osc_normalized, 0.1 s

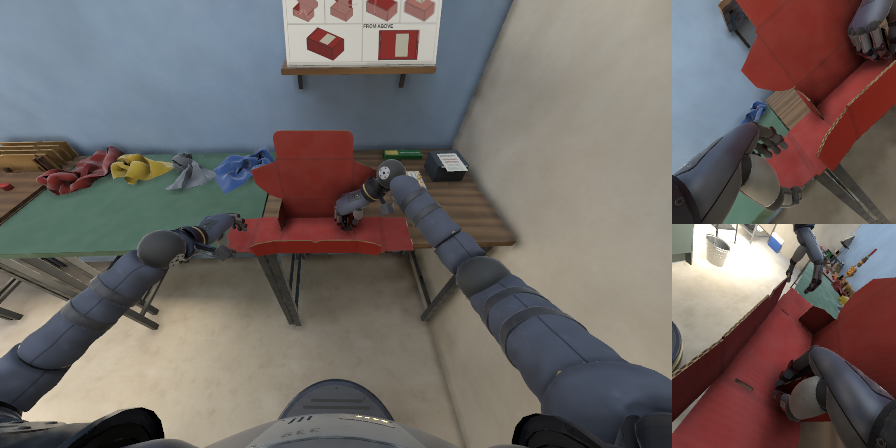R 589 -31 887, 2 0 -100, 1 100 0, 0, tips 16 38 123, 20 54 124, 5 50 124, -12 49 121, -25 51 109. L 511 286 918, 26 -5 -96, -95 18 -26, 57, tips 15 -11 125, 21 -83 125, 4 -83 125, -13 -84 122, -28 -85 109. Base. Head 1 49. Camera 124 0 1426, 66 1 -75, 1 -100 0

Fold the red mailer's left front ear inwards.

[0.000, 0.000, 0.000, 0.000, 0.000, 0.000, 1.00, 0.000, 0.000, 0.000, 0.000, 0.000, 0.000, 0.000, 0.000, 0.000, 0.000, 0.000, 0.000, 0.000, 0.000, 0.000, -0.086, -0.006, -0.045, -0.038, -0.109, -0.089, -0.19, 0.000, 0.000, 0.000, 0.000, 0.000, 0.000, 0.000, 0.000, 0.000, 0.000, 0.000, 0.000, 0.000, 0.000, 0.000, 0.000, 0.000, 0.000, 0.000, 0.000]
